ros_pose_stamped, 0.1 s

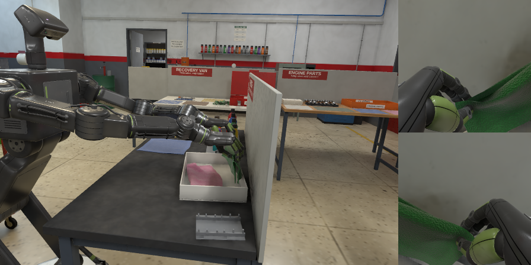R 779 -3 145, 48 15 -86, 86 9 50, 1, tips 18 45 121, 21 62 126, 3 60 126, -12 53 122, -27 55 109. L 752 204 145, 51 -4 -86, -86 -10 -50, 3, tips 17 -44 121, 21 -62 126, 4 -62 126, -13 -54 122, -27 -56 109. Base. Camera 763 -944 481, -12 96 -25, 99 13 4
right_pose: {position: {x: 0.7792, y: -0.0030, z: 0.1449}, orientation: {x: 0.636, y: 0.726, z: 0.224, w: 0.137}}
right_gripper: {position: 0.0006}
right_thumb: {thumb_x: 0.0176, thumb_y: 0.0455, thumb_z: 0.1211}
right_index: {index_x: 0.0213, index_y: 0.0620, index_z: 0.1262}
right_middle: {middle_x: 0.0035, middle_y: 0.0601, middle_z: 0.1258}
right_ring: {ring_x: -0.0121, ring_y: 0.0529, ring_z: 0.1220}
right_little: {little_x: -0.0274, little_y: 0.0548, little_z: 0.1094}
left_pose: {position: {x: 0.7519, y: 0.2036, z: 0.1446}, orientation: {x: -0.712, y: 0.650, z: -0.211, w: 0.162}}
left_gripper: {position: 0.0025}
left_thumb: {thumb_x: 0.0175, thumb_y: -0.0445, thumb_z: 0.1214}
left_index: {index_x: 0.0212, index_y: -0.0624, index_z: 0.1259}
left_middle: {middle_x: 0.0039, middle_y: -0.0617, middle_z: 0.1262}
left_ring: {ring_x: -0.0130, ring_y: -0.0544, ring_z: 0.1218}
left_little: {little_x: -0.0273, little_y: -0.0560, little_z: 0.1090}
base: {forward: 0.0000, left: 0.0000, turn_left: 0.000}

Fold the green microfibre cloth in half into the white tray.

right_pose: {position: {x: 0.7811, y: -0.0026, z: 0.1450}, orientation: {x: 0.636, y: 0.725, z: 0.226, w: 0.138}}
right_gripper: {position: 0.0000}
right_thumb: {thumb_x: 0.0189, thumb_y: 0.0656, thumb_z: 0.1113}
right_index: {index_x: 0.0201, index_y: 0.0417, index_z: 0.1181}
right_middle: {middle_x: 0.0046, middle_y: 0.0505, middle_z: 0.1216}
right_ring: {ring_x: -0.0121, ring_y: 0.0537, ring_z: 0.1220}
right_little: {little_x: -0.0273, little_y: 0.0548, little_z: 0.1094}
left_pose: {position: {x: 0.7526, y: 0.2036, z: 0.1448}, orientation: {x: -0.712, y: 0.649, z: -0.213, w: 0.162}}
left_gripper: {position: 0.0000}
left_thumb: {thumb_x: 0.0187, thumb_y: -0.0650, thumb_z: 0.1106}
left_index: {index_x: 0.0201, index_y: -0.0441, index_z: 0.1187}
left_middle: {middle_x: 0.0045, middle_y: -0.0507, middle_z: 0.1212}
left_ring: {ring_x: -0.0130, ring_y: -0.0543, ring_z: 0.1218}
left_little: {little_x: -0.0272, little_y: -0.0559, little_z: 0.1090}
base: {forward: 0.0000, left: 0.0001, turn_left: 0.000}
